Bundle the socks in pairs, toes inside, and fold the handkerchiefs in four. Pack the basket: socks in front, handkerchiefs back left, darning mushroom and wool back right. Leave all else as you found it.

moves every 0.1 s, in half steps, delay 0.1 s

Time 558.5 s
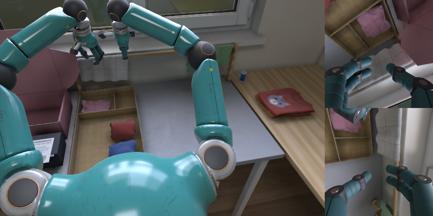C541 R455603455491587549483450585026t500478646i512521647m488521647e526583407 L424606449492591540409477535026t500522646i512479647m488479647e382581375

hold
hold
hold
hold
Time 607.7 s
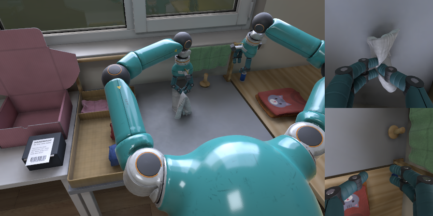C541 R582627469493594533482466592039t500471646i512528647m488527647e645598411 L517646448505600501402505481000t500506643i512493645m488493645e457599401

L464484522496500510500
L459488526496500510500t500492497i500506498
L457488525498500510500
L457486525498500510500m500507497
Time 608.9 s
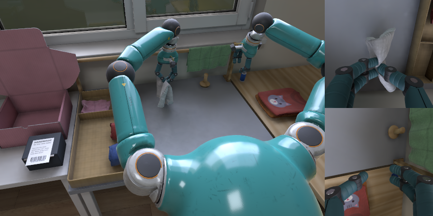C541 R582627469493594533482466592039t500471646i512528647m488527647e645598411 L499639459491600498402491481000t500506643i512493645m488493646e461596401

hold
hold
L502502500
hold
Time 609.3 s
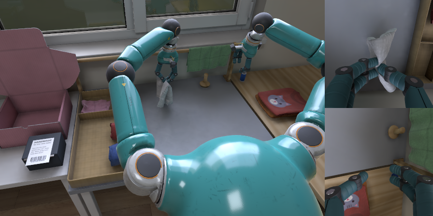C541 R582627469493594533482466592039t500471646i512528647m488527647e645598411 L499639459491600498402491481000t500506643i512493645m488493646e461596401

hold
hold
hold
hold
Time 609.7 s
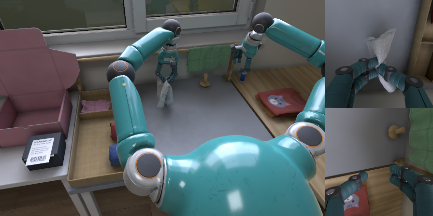C541 R582627469493594533482466592039t500471646i512528647m488527647e645598411 L499639459491600498402491481000t500506643i512493645m488493646e461596401

hold
hold
L506498491492498497500
L509496481483498493500e514494502
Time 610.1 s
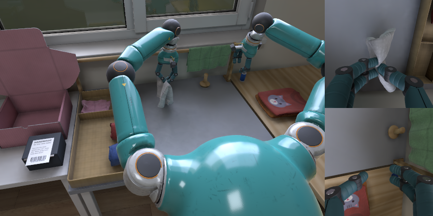C541 R582627469493594533482466592039t500471646i512528647m488527647e645598411 L500639459491600497402491481000t500506643i512493645m488493646e461596401

L512496476477500492500e520490501
L513494470473500491500e524488502
L515496468471498491500e526496504
L516494466469498491500e525502506
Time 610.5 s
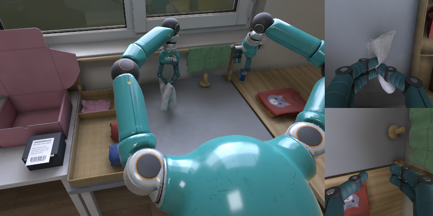C541 R582627469493594533482466592039t500471646i512528647m488527647e645598411 L502638453497598479402493481000t500506643i512493645m488493646e465595402

L516496466469498489500e523500506
L515496468469498489500e522500502
L515496468469498491500e531490499
L516496466471500491500e537474496
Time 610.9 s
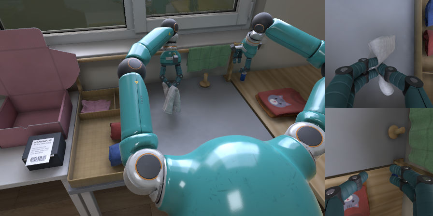C541 R582627469493594533482466592039t500471646i512528647m488527647e645598411 L506637445505590457402497481000t500506643i512493645m488493646e470595403

R500500500 L513496470475500492500e542468491
L510498477479500492500e548474492
L507498485487498496500e548474492
L503496492494498497500e532480493
